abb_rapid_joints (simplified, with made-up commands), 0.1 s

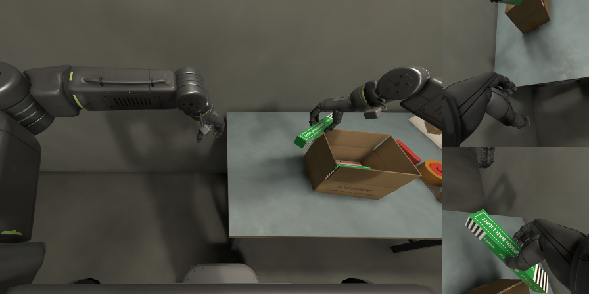R joints 89 73 -85 100 102 -61 -18, 519 -319 286, -3 0 -100, 74 68 -2, 28, tips 12 17 104, 17 59 105, 3 58 105, -11 56 102, -23 73 92. L joints 103 30 -101 109 80 -66 24, 490 38 266, 1 32 -95, -59 77 25, 56, tips 12 -5 105, 17 -73 106, 4 -74 105, -11 -74 102, -23 -75 91. Torso joints 740. Base. Head 0 50. Camera 131 -2 646, 64 0 -77, 0 -100 0
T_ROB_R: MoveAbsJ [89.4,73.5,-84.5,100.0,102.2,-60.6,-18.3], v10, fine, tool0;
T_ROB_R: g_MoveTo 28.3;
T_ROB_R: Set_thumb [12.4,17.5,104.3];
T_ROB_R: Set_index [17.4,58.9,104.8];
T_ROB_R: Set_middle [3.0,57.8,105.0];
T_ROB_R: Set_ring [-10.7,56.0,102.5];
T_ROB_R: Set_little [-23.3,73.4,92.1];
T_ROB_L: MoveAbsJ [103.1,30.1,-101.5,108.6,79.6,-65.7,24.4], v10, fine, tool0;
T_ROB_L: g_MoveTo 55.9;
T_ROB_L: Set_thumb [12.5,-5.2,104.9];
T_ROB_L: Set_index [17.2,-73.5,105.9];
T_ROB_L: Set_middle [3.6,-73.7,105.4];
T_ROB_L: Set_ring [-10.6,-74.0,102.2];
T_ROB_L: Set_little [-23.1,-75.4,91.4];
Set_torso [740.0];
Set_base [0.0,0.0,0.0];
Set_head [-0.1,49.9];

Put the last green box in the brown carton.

T_ROB_R: MoveAbsJ [88.5,78.4,-84.0,96.8,98.9,-59.9,-13.7], v300, fine, tool0;
T_ROB_R: g_MoveTo 13.6;
T_ROB_R: Set_thumb [11.3,30.6,101.3];
T_ROB_R: Set_index [16.9,52.9,104.2];
T_ROB_R: Set_middle [3.2,54.5,104.1];
T_ROB_R: Set_ring [-10.4,53.5,101.6];
T_ROB_R: Set_little [-23.1,73.4,92.1];
T_ROB_L: Set_thumb [12.5,-5.1,104.9];
T_ROB_L: Set_index [17.1,-73.7,105.9];
T_ROB_L: Set_middle [3.6,-74.1,105.4];
T_ROB_L: Set_ring [-10.6,-74.2,102.2];
T_ROB_L: Set_little [-23.0,-75.2,91.0];
